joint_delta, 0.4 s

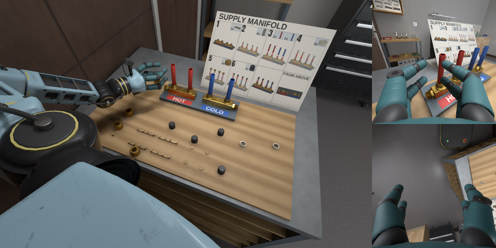R joints 149 54 -128 91 -59 102 120, 446 -320 360, 0 0 -100, 0 100 0, 112, tips 19 -66 131, 19 66 131, -19 66 131, -19 -66 131. L joints 76 109 -118 105 -115 -39 -75, 445 508 140, 99 -15 -7, -15 -99 3, 27, tips 18 22 131, 19 -21 131, -19 -21 131, -19 21 131. Torso joints 729. Base. Head 44 53. Camera 105 52 561, 44 42 -80, 69 -72 0

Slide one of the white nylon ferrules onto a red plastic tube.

R500500500500500499500500t500500500i500500500m500500500r500500500 L504589576589595782460501t500501500i500499500m500500500r500501500 B500500500
